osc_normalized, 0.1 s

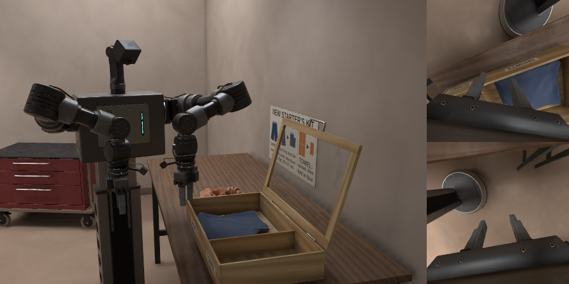R 420 -85 198, 0 0 -100, 100 -8 -1, 50. L 450 149 198, 0 0 -100, -68 73 0, 51. Base. Camera 1720 -335 717, -88 41 -22, 43 90 -1

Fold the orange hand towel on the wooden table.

[-0.002, 0.001, 0.001, 0.000, 0.000, 0.000, 0.08, 0.000, 0.000, 0.000, 0.000, 0.000, 0.000, 0.08, -0.178, 0.000, -0.001]
